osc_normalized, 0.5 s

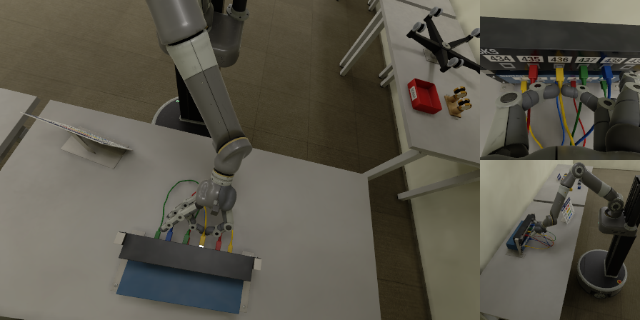R 737 171 140, 72 -12 -68, -13 -99 4, 1, tips 0 -13 158, 30 112 167, 0 11 161, -30 111 168. Base. Camera 801 163 820, -42 12 -90, -11 98 18

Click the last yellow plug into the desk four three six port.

[0.079, -0.001, 0.002, 0.000, 0.000, 0.000, 1.00, 0.000, 0.016, -0.012, 0.000, -0.015, 0.010, 0.000, -0.022, -0.016, 0.000, -0.014, 0.011, 0.000, 0.000, 0.000]
